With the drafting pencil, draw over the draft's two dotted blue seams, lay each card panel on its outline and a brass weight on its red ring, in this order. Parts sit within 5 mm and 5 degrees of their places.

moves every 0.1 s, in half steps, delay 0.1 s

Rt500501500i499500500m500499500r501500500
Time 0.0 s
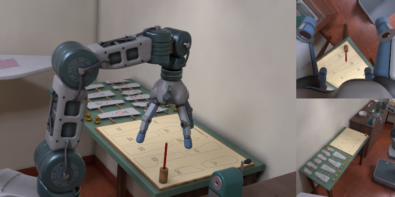C521 R520632535500600500440500580160t500407658i593500658m500593658r407500658e459576499

Rt500512500i488500500m500488500r512500500
R500502500e510502488
R500504500t500511499i489500499m500489499r511500499e510504485
Rt500510499i490500499m500490499r510500499
Rt500511500i489500500m500489500r511500500
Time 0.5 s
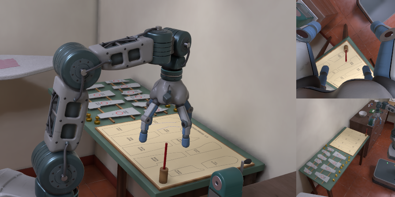C521 R520632535500600500440500580144t500419658i582500658m500582658r418500658e460576498

Rt500513500i488500500m500488500r512500500
Rt500513500i488500500m500488500r512500500
Rt500512500i488500500m500488500r512500500
Rt500512500i488500500m500488500r512500500 B500500501
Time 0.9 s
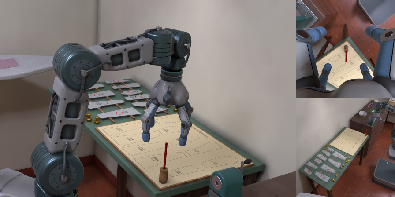C521 R520633535500600500440500580117t500433657i569500658m500569658r431500658e460576498

Rt500512500i488500500m500488500r512500500 B501500506
Rt500512500i488500500m500488500r512500500 B502500514
Rt500512500i488500500m500488500r512500500 B504500524
Rt500512500i488500500m500488500r512500500 B505500533
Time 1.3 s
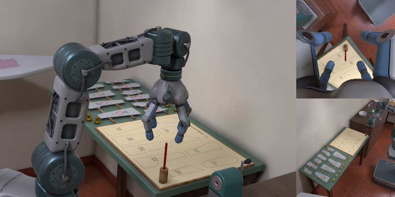C521 R519633539500600500438500578085t500450657i554500658m500554658r446500658e461576501

R499500503t500512500i488500500m500488500r512500500 B506500540
Rt500512500i488500500m500488500r512500500 B507500547
Rt500512500i487500500m500487500r513500500 B508500554
Rt500512500i487500500m500487500r513500500 B509501561
